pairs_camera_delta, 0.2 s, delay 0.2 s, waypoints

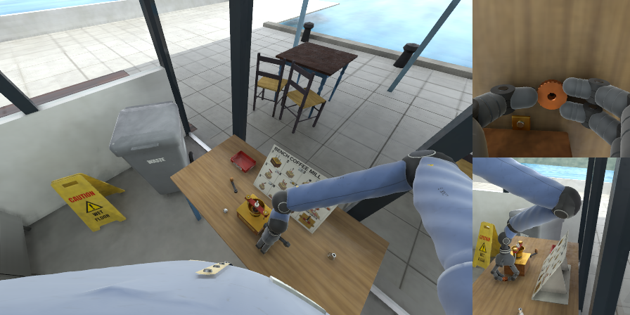R 166 430 878, 0 64 77, -71 54 -45, 26, tips 0 -27 159, 15 22 160, -15 21 160. Camera 954, 0 -64 -77

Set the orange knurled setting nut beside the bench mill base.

position x=-1 y=+0 z=-1 rotation rx=-0.2 ry=-0.2 rz=+0.0 grip=+5 thumb thumb_x=+0 thumb_y=-3 thumb_z=+0 index index_x=+0 index_y=+3 index_z=+0 middle middle_x=+0 middle_y=+4 middle_z=+0
